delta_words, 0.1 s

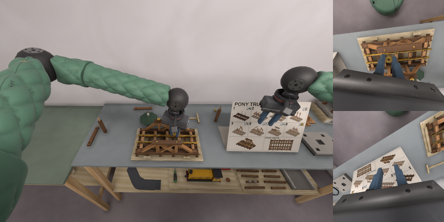R 437 435 388, 0 100 0, -96 0 28, 32. L 38 518 388, 0 100 -1, -94 0 35, 18. Base. Head 1 43. Camera 1597, 0 69 73, 100 0 0

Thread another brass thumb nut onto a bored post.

R down 1 L right 14 down 21 near 4 ccw 4 close 18 B500500500 E499500
